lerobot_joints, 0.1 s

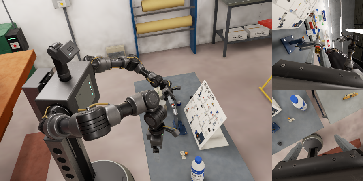R joints 125 27 -121 94 -75 30 152, 554 -258 1074, 0 0 -100, 0 -100 0, 110. L joints 51 53 -88 72 15 57 -50, 578 277 878, 28 -96 0, -44 -13 89, 19. Torso joints 713. Base. Camera 681 -961 1967, -21 77 -61, 98 17 -12
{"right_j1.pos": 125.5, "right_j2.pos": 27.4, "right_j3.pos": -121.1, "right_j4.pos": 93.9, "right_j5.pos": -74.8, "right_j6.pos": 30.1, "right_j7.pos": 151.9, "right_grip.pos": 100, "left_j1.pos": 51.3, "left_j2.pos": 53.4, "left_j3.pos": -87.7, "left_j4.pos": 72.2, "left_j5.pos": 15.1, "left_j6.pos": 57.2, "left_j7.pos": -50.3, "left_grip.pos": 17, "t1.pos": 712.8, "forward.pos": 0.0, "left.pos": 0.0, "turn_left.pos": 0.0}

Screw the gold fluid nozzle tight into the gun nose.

{"right_j1.pos": 125.6, "right_j2.pos": 27.6, "right_j3.pos": -121.0, "right_j4.pos": 94.2, "right_j5.pos": -74.8, "right_j6.pos": 30.0, "right_j7.pos": 152.1, "right_grip.pos": 100, "left_j1.pos": 53.8, "left_j2.pos": 53.1, "left_j3.pos": -94.1, "left_j4.pos": 71.7, "left_j5.pos": 23.6, "left_j6.pos": 56.6, "left_j7.pos": -74.0, "left_grip.pos": 10, "t1.pos": 713.1, "forward.pos": 0.0, "left.pos": 0.0, "turn_left.pos": 0.0}
